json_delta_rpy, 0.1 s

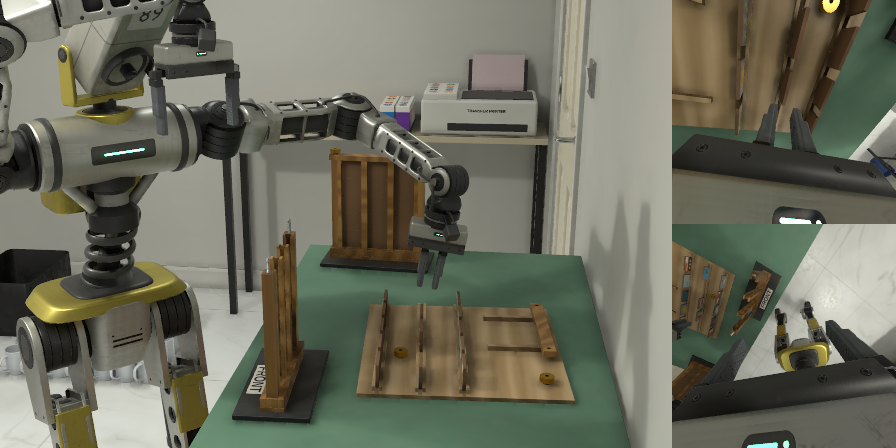R 340 31 489, 0 0 -100, 0 -100 0, 110. L 319 525 105, -11 -13 -98, -65 -74 17, 19. Base. Camera 1604 -609 762, -78 55 -30, 58 81 -1

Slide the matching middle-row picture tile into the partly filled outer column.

{"left": {"position": {"x": -0.2, "y": 20.4, "z": -3.5}, "rotation": {"roll": 1.6, "pitch": -1.6, "yaw": 0.0}}}
